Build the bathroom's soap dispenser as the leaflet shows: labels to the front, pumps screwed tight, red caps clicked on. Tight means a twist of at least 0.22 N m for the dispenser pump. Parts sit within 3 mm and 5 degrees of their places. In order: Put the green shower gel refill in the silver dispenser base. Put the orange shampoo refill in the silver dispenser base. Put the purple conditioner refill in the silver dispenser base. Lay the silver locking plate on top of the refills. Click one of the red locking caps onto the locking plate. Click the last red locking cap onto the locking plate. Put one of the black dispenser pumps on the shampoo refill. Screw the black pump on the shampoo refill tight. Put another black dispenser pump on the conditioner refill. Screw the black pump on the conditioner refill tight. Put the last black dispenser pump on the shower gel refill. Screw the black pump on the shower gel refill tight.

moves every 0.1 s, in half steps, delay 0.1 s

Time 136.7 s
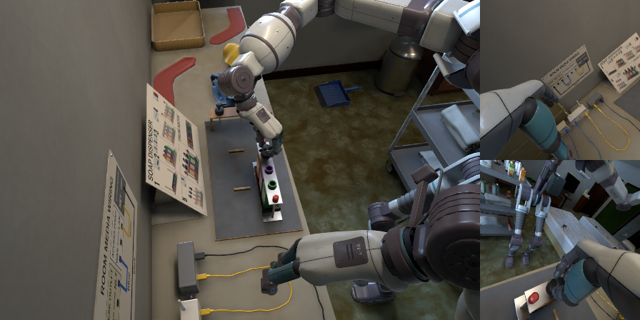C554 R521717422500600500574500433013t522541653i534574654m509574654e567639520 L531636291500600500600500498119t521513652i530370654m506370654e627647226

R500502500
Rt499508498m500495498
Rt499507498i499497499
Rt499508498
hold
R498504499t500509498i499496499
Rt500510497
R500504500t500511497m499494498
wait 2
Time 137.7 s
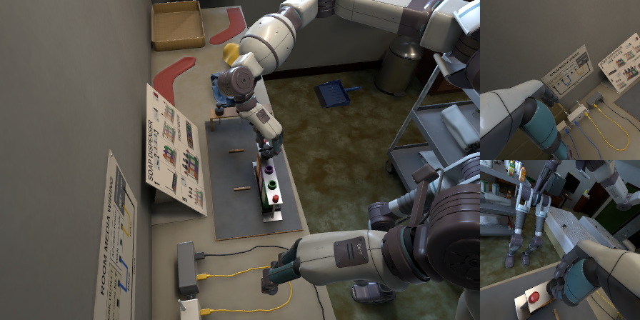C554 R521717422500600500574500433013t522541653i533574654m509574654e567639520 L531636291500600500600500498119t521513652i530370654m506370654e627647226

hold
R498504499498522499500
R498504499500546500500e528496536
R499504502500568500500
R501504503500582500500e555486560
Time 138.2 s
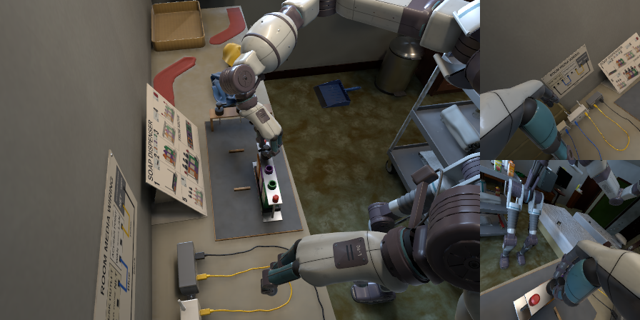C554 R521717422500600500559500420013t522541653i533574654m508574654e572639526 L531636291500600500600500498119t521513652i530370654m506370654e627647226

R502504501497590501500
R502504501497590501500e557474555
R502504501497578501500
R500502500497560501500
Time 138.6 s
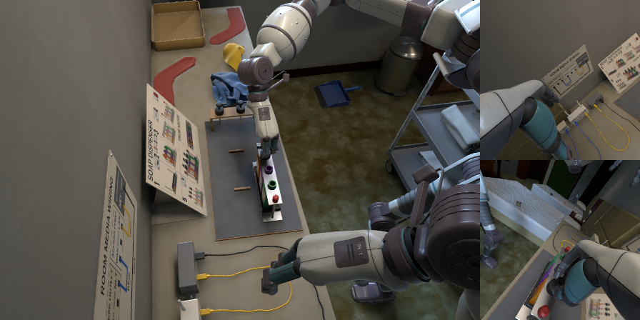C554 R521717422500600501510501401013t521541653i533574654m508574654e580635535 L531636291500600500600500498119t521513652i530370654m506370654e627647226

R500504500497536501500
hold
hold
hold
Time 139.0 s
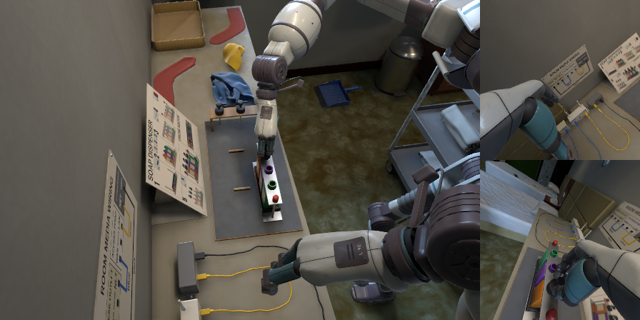C554 R522717422500600500481500402013t521541653i533574654m508574654e585632539 L531636291500600500600500498119t521513652i530370654m506370654e627647226

Rt500505499i500498499m500497499
Rt499500500i500499500m500499500
Rt500499500i500501500m500501500
hold
Rt500499500i500502500m500501500
R500502500m500502500
Rt500498500i500502500m500503500
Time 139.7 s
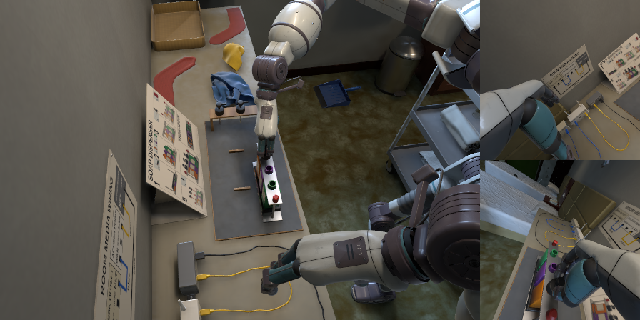C554 R522718422499600499482499402016t521539653i534576654m509575654e585633539 L531636291500600500600500498119t521513652i530370654m506370654e627647226

Ri500502500m500502500
hold
Rm500501500
R503498499t500497500i500503500m500504500
R508494497i500503500
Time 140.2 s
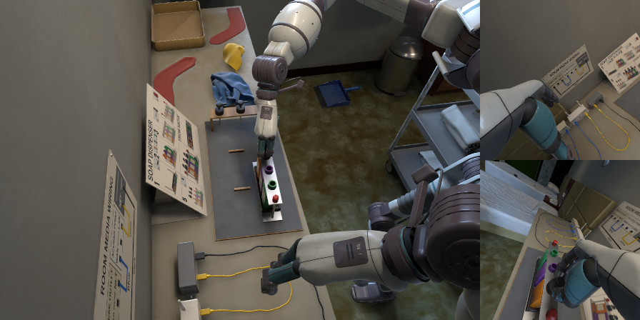C554 R522718422499600500482499402021t521537653i534578654m509578654e585633539 L531636291500600500600500498119t521513652i530370654m506370654e627647226

R514494493501500498500i500503500
R521496487t500496500i500504500m500504500
R524500475e492488494
R524500464t501495500i500505500m500505500
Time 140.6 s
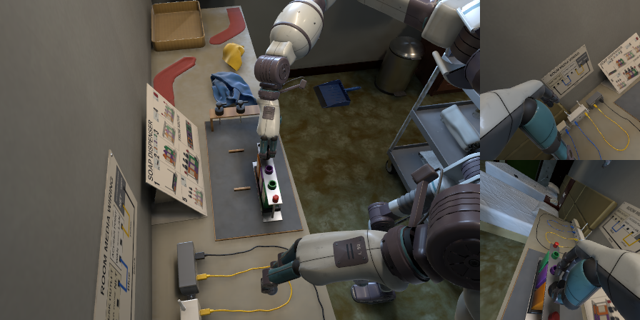C554 R525717420500600500481500402029t521533653i534583654m509583654e584631538 L531636291500600500600500498119t521513652i530370654m506370654e627647226

R516500452t501498500i500502500m500502500
R503500447t500496500i500505500m500505500
R484500450500502500500t500498500i500502500m500502500
R469500456500506500500t500495500i500505500m500505500
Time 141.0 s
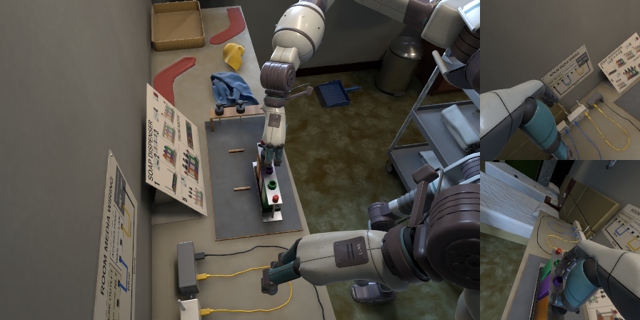C554 R527717411500600500482500402038t521529653i534587654m509588654e578631533 L531636291500600500600500498119t521513652i530370654m506370654e627647226

R454502470500510500500t500497500i500502500m500502500e467494466
R448500484499510502500t500495500i500505500m500505500e476494475
R446500503499510502500t500495500i500505500m500504500e487498486
R454500522500510500500e500502500
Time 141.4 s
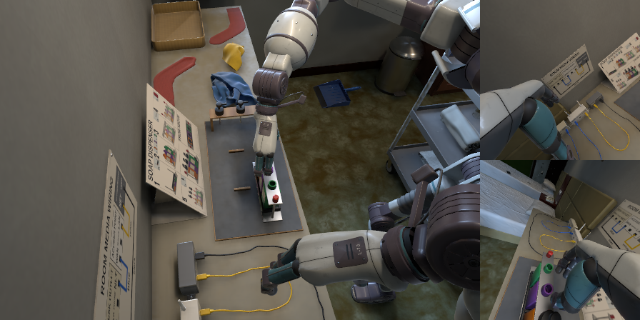C554 R518717406500600500476500403046t521525653i534592654m509592654e572630527 L531636290500600500600500498119t521513652i530370654m506370654e627647226

R463500536500510500500e512502514
R476498546499510502500e524498525
R494502550499510502500
R509498550499510502500
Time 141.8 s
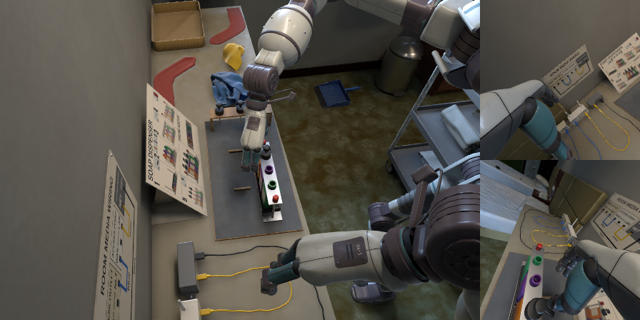C554 R511717413500600500469500405052t521522653i534595654m509594655e576630531 L531637291500600500600500498119t521513652i530370654m506370654e627647226

R525502543500510500500
R536502533500510500500t500498500
R543500516500510500500
R548500501500510500500e520490515
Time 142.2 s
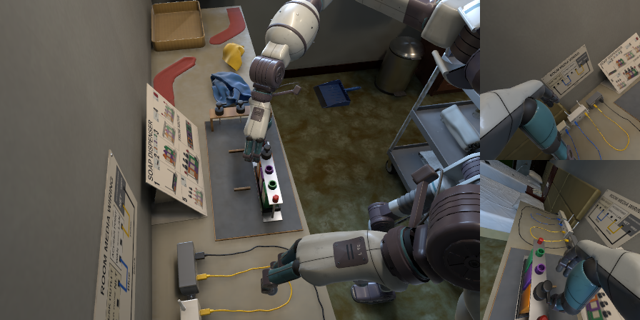C554 R516717421500600499462499407051t521523653i534595654m509594655e584630538 L531636291500600500600500498119t521513652i530370654m506370654e627647226

R544500484501510498500t501497501e507488505
R537500470501510498500e492492492
R524502458500510500500e481498483
R508502451500510500500t502500500
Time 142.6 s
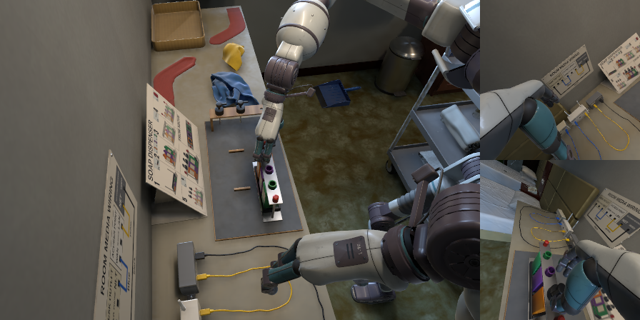C554 R524717417500600500455500411055t520519654i534595654m509594654e583628538 L531636291500600500600500498119t521513652i530370654m506370654e627647226

R491502450500510500500
R475500457500510500500t503502500
R462500466500510500500t502504500
R452500480500510500500
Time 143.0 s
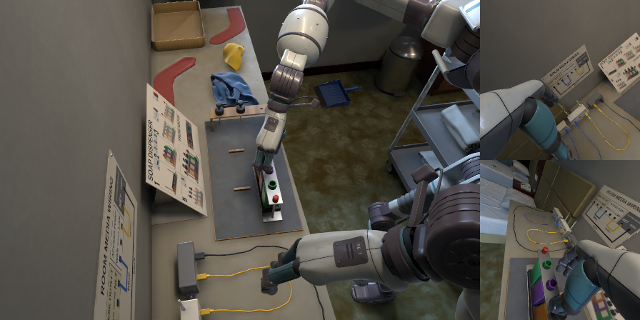C554 R523717409500600500450500413056t521518654i534595654m509594654e578629533 L531636291500600500600500498119t521513652i530370654m506370654e627647226

R449500498500510500500t500505499
R449500513499510502500t500505499e492496492
R455500529499510502500t499504499
R465500542499510502500t498502500
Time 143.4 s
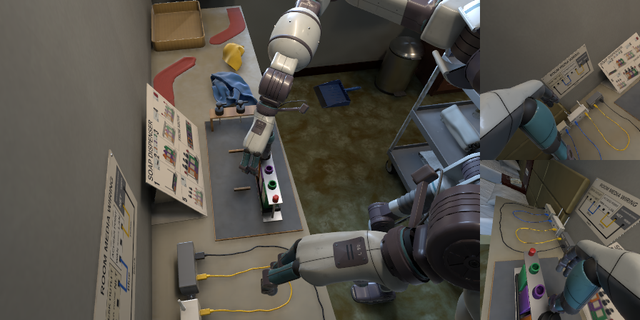C554 R512717408500600500443500418052t524522653i534595654m509594654e574629529 L531636290500600500600500498119t521513652i530370654m506370654e627647226

R481500550500510500500
R496502555502510501500t497499500
R514502549502510501500t497498500
R530502541500510500500t497497500
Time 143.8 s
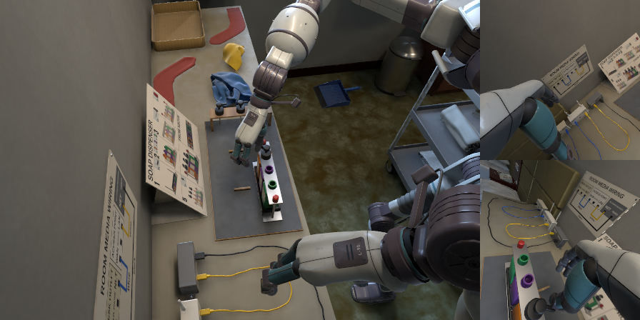C554 R509717418500600500437500422049t522525653i534595654m509594655e580630535 L531636291500600500600500498119t521513652i530370654m506370654e627647226

R540502528500510500500t498496500e535500530
R547502513500510500500t499495500e527500523
R547500496500510500500
R544502479500510500500t501496501
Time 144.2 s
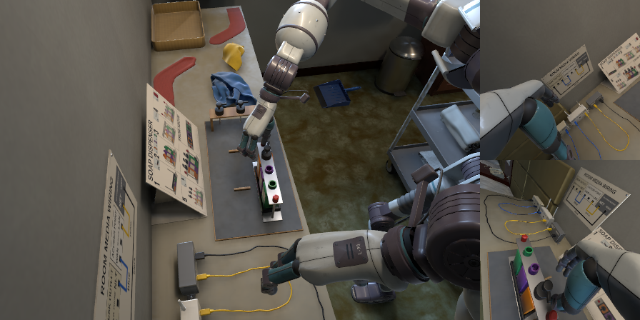C554 R517718423500600500432500427052t519522653i534595654m509594654e586630540 L531636291500600500600500498119t521513652i530370654m506370654e627647226

R532500466500510500500
R521502457500510500500t502498501
R505500452500510500500
R487502453500510500500t503501500
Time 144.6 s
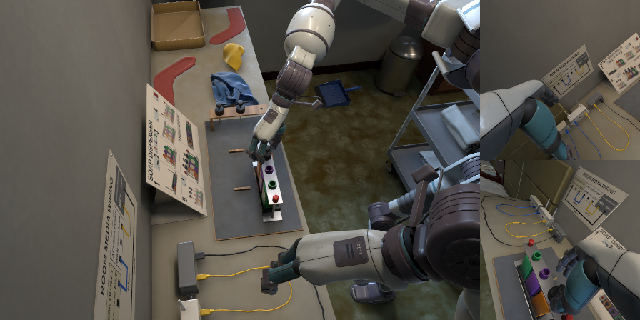C554 R522718417500600500427500431055t519519654i534595654m509594655e584633538 L531636291500600500600500498119t521513652i530370654m506370654e627647226

R472500460500510500500t503502500e458500460
R459502469500510500500t503503500
R452500484500510500500
R452502499500510500500t502505499
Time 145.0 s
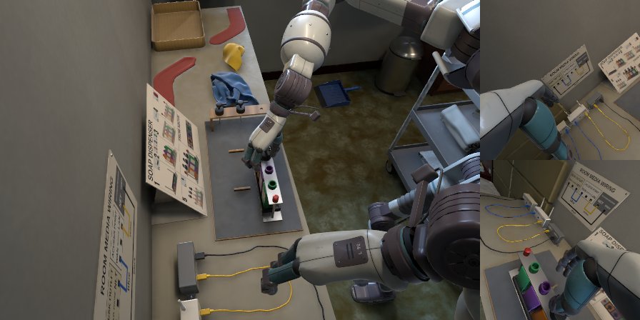C554 R518718409500600500423500437056t522518654i534595654m509594654e577633531 L531636291500600500600500498119t521513652i530370654m506370654e627647226

R459500509500510500500t501505499
R470500513499510502500t500505499
R484492513501508503500t499498500i500504500m500505500
R496478505t498494500i500506500m500507500
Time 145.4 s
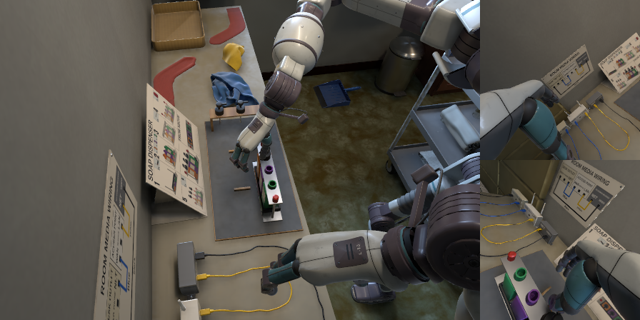C554 R509718410500600500418500443052t524522653i534595654m509594655e574635529 L531636291500600500600500498119t521513652i530370654m506370654e627647226

R510470507t497493500
R525476517500500500500t497493500e521482522
R540488534t498497500e535488535
R548496544500502500500e546494541
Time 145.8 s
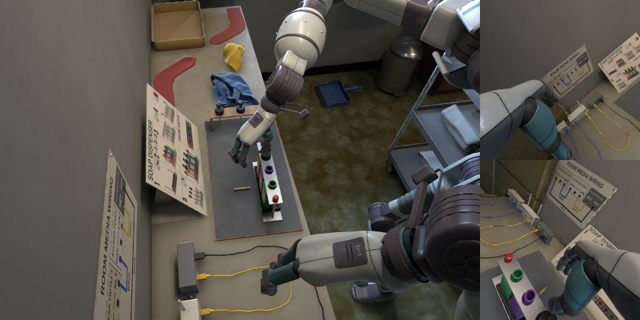C554 R512713413500600500417500444066t522515653i534601654m509601655e578632533 L531637290500600500600500498119t521513652i530370654m506370654e627647226

R546498546
R540500539501502498500t500501500
R528502527501502498500
R512502512
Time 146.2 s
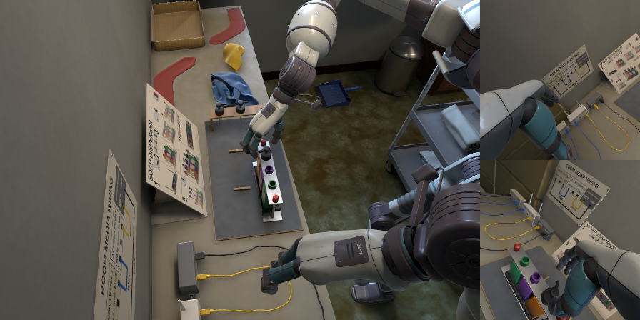C554 R520713421499600500416499445066t521514653i534601654m509601655e586632539 L531636291500600500600500498119t521513652i530370654m506370654e627647226

hold
hold
hold
R500508500
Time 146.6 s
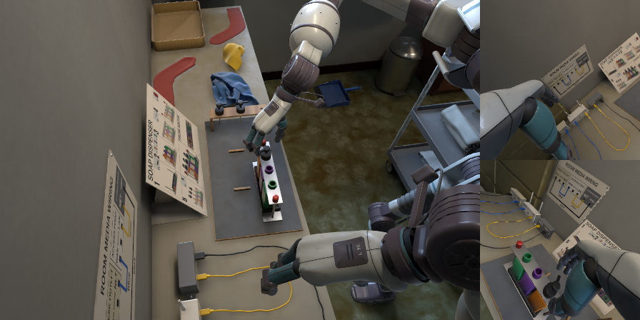C554 R522713422500600500416500446065t521515653i534601654m509601655e587632541 L531636290500600500600500498119t521513652i530370654m506370654e627647226

R500520500
R500542500
R500556500
R500552500e493522495
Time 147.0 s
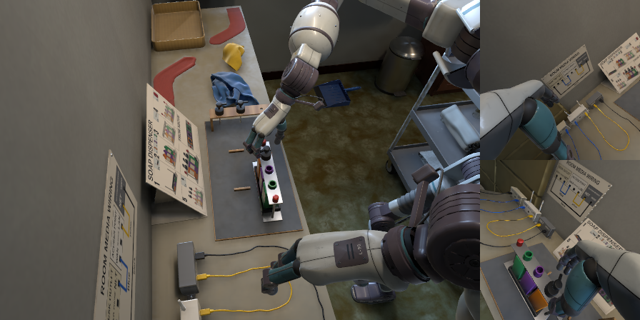C554 R522719422500600500416500445065t521515653i534601654m509601655e587636540 L531636291500600500600500498119t521513652i530370654m506370654e627647226

R500536500t500502500i500498500m500498500
R500516500t500505500i500495500m500495500
hold
Rt500505500i500495500m500495500
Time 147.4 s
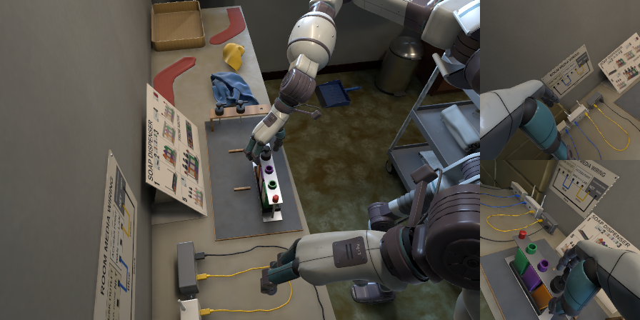C554 R522725422500600500416500445060t521518653i534598654m509598655e586638540 L531636291500600500600500498119t521513652i530370654m506370654e627647226

Rt500504500i500495500m500495500
R500502500t500504500i500495500m500495500
Rt500504500i500495500m500495500
Rt500504500i500495500m500495500
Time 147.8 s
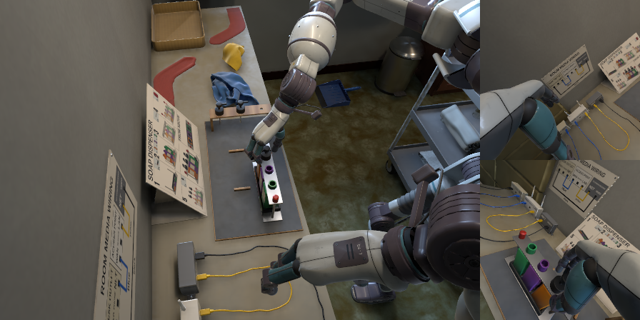C554 R522725422500600500416500445049t521522653i534592654m509592655e586638540 L531636291500600500600500498119t521513652i530370654m506370654e627647226

Rt500504500i500495500m500495500
Rt500504500i500495500m500495500
Rt500504500i500495500m500495500
Rt500504500i500496500m500495500
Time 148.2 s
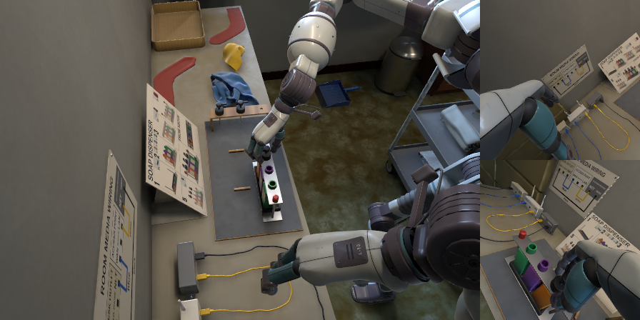C554 R522725422500600500416500445038t522527653i534586654m509586655e586638540 L531636291500600500600500498119t521513652i530370654m506370654e627647226

Rt500504500i500495500m500495500
Rt500504500i500495500m500495500
Rt500505500i500495500m500495500
Rt500501500i499500500m500499500
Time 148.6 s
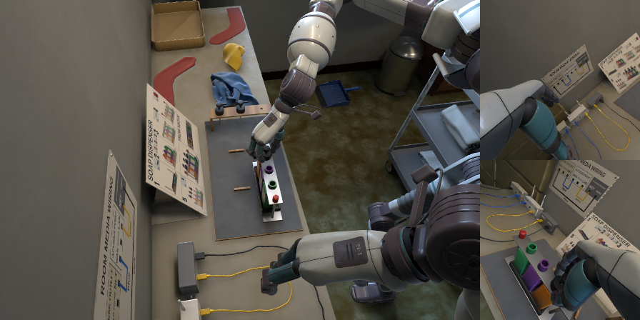C554 R522725422500600500416500445030t522530653i534581655m509581655e586638540 L531636291500600500600500498119t521513652i530370654m506370654e627647226

Rt501512497i499495498m500495497
Rt502523493i498490496m500490495
R500500500500504500500t503530490i498485495m500486494
R500498500500518500500i498486496
R500498500500534500500t503529491i498485496m499486495
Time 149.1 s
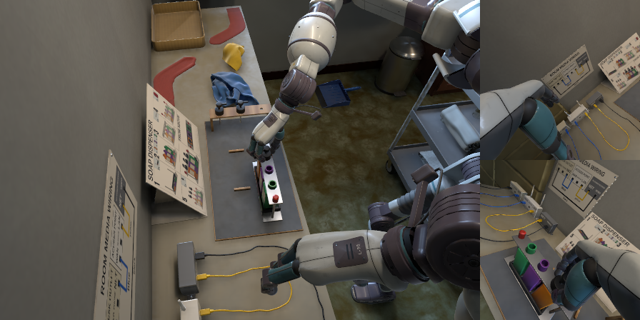C554 R522725422500600500414500450026t522533653i534580654m509580654e586639539 L531636291500600500600500498119t521513652i530370654m506370654e627647226

R500498500500552500500
R500498500500564500500e469524470
R501500498502572501500
R498498499502572501500
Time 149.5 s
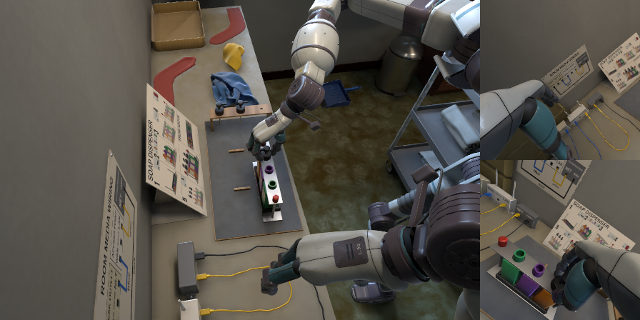C554 R522725422500600499401500488026t519533653i534579654m509580654e581644535 L531636291500600500600500498119t521513652i530370654m506370654e627647226

R500498500503562499500e455522453
R499498502503548499500
R499498502503528499500t510529491m499485494
hold
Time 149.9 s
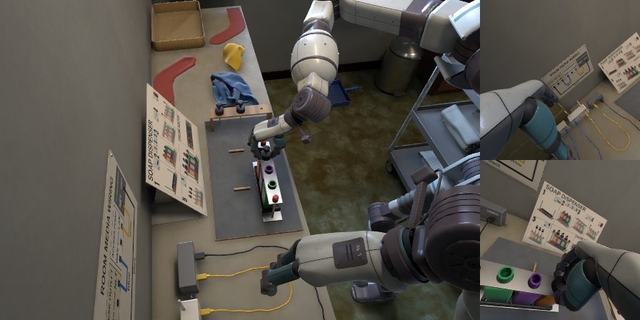C554 R522725422500600499402500520024t515534652i534577654m509580655e575648528 L531637290500600500600500498119t521513652i530370654m506370654e627647226

R501498503502504501500
Rt514529491i497489496
hold
R500498504498496499500
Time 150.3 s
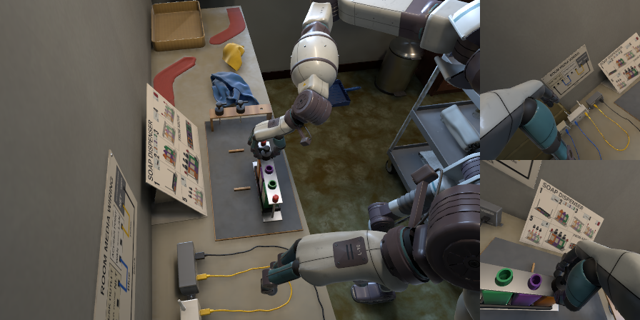C554 R522725422500600500402500522024t515534652i534577654m508580654e574648527 L531636290500600500600500498119t521513652i530370654m506370654e627647226

R500498504498484499500
R500498504500476500500t515529491
R501498503500476500500e516484520
R499498502498484499500t506515496i499493498m500493497
